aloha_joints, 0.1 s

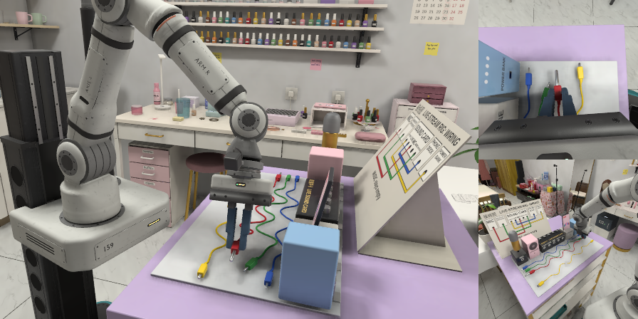R joints -5 18 114 -33 46 96, 549 -40 52, 15 -37 -92, -93 -37 0, 13. Torso joints 396. Camera 857 -530 412, -50 80 -32, 84 54 3
[-0.094, 0.308, 1.997, -0.569, 0.799, 1.677, 0.12, 0.396]

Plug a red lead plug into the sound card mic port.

[-0.145, 0.232, 2.031, -0.548, 0.774, 1.511, 0.00, 0.396]
